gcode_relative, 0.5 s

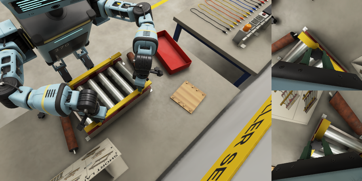R 615 -144 951, 0 0 -100, -77 -64 0, 33. L 614 143 952, 1 0 -100, 55 -84 0, 33. Base. Camera 922 -191 1716, -35 34 -87, 65 76 3

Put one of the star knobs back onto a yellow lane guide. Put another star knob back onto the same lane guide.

T1 G91 G1 X0.4 Y0.5 Z-0.2 A0.5 B-0.3 C-63.9 S23.4
T2 G91 G1 X0.2 Y-0.3 Z-0.3 A-0.1 B0.7 C-63.8 S23.4
